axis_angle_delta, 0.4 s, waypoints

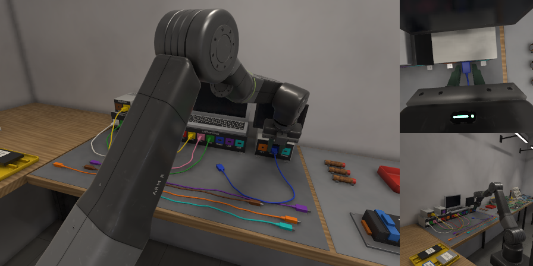R 752 -116 51, 42 12 -90, 28 -96 0, 27. Base. Camera 27 -227 392, 79 46 -40, 53 -85 6

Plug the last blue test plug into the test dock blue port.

position: -5.0 -0.3 3.4; rotation: -0.01 -0.08 1.00 1.3
base: 0.0 0.0 0.0
